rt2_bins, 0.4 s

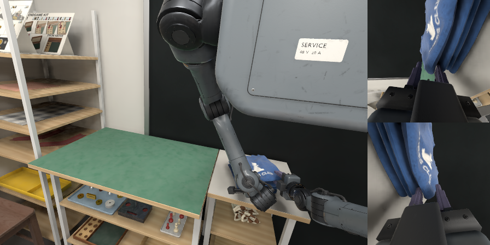R 450 -108 89, 93 26 -26, 25 7 97, 36. L 404 43 89, 93 26 -25, -24 -7 -97, 36. Base. Camera -359 123 571, 91 26 -33, 30 -95 7

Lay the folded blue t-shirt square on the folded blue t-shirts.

0 111 123 128 128 128 128 158 111 123 128 128 128 128 156 128 128 128
